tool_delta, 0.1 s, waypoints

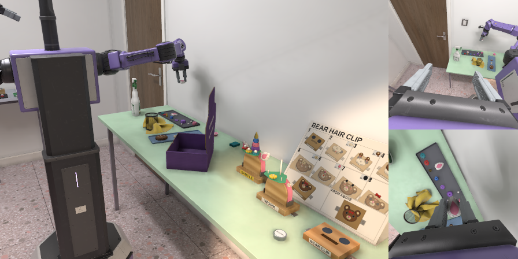R -75 376 1940, 9 98 19, 96 -13 24, 31. L -912 10 1715, 67 47 58, 59 15 -80, 94. Base. Camera 647, 0 34 94, 100 0 0

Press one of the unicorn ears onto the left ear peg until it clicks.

R489514411494508499469 L499500500 B500500500
